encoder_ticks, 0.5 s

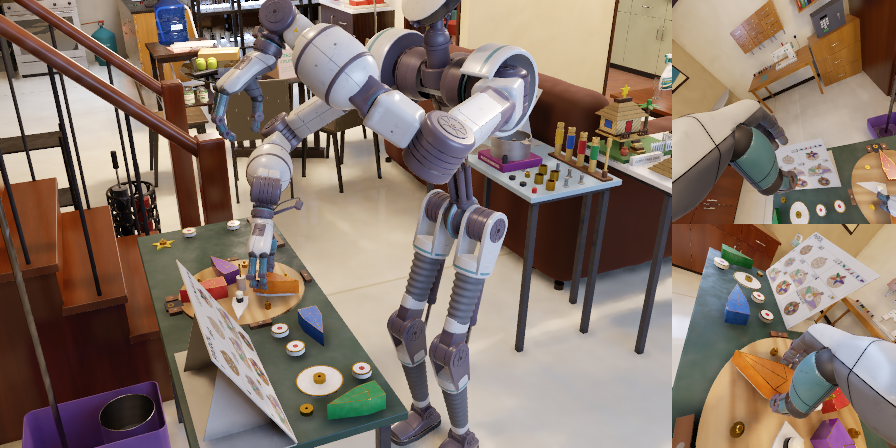R joints 40 54 -52 118 42 -54 19, 562 -165 858, 1 1 -100, 80 59 1, 47, tips 22 23 154, 30 91 155, 6 91 154. L joints 100 26 -58 103 58 -108 62, 694 6 1371, -1 0 -100, -100 0 1, 50, tips 22 -23 153, 30 -93 155, 6 -93 154. Torso joints 547. Camera 1435 1262 1819, -56 -70 -43, -77 64 -3
2501,2662,1453,3386,2529,1438,2268,47,22,23,154,30,91,155,6,91,154,3185,2339,1388,3217,2706,823,2756,50,22,-23,153,30,-93,155,6,-93,154,547

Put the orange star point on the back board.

2500,2661,1450,3378,2538,1445,2257,33,23,35,152,30,83,153,6,88,154,3185,2339,1388,3217,2707,822,2756,51,22,-22,154,30,-94,155,6,-93,155,547
